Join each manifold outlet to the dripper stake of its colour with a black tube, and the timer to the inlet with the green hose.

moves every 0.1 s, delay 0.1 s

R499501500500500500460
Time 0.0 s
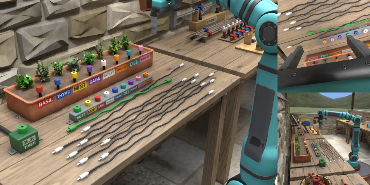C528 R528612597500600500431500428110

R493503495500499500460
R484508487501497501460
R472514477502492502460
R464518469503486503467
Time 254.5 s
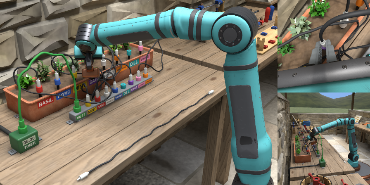C528 R448651600490573568599501514012

R500499500502500500500
R500498500502500500500
hold
hold
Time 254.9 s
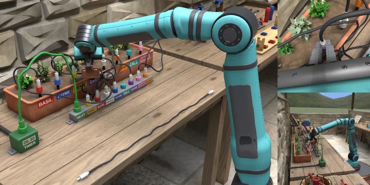C528 R448651600491572569599500514012

hold
R500498500501500500510
hold
R500498500
R499501501500500500500
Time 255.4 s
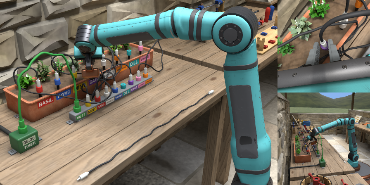C528 R448650599491571570599500513022

R499500500
R501492492
R503481483
R507466475499502502500
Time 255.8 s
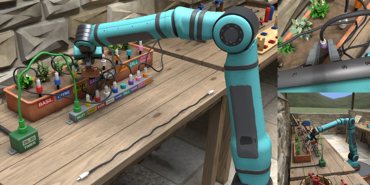C528 R448647597491571570599500513022

R511456473499504504500
R515451478498509509500
R517452485498513513500
R518456492498516516500
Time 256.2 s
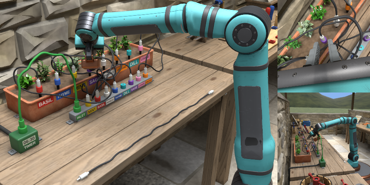C528 R453631589490571569599509505022

R517461497498517516500
R518463500498517516500
R518467502498516516500
R513477502498511511500
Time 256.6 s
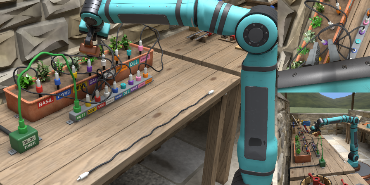C528 R459618588490571569595527485022

R507488502499506506500
hold
hold
R500501501
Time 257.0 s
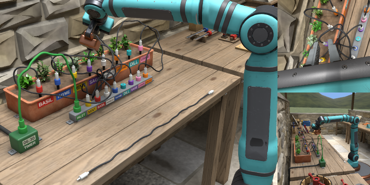C528 R461615588490571569592532480022

R502499501500501501500
R510492501500506505500
R520483502499511511500
R529478502498515515500
